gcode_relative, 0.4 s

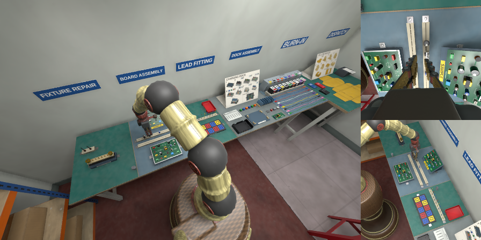R 624 159 903, -1 -1 -100, 100 -6 -1, 21. Base. Camera 47 162 1745, 55 -27 -79, -43 -90 0

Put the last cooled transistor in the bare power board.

G91 G1 X18.9 Y3.7 Z-27.4
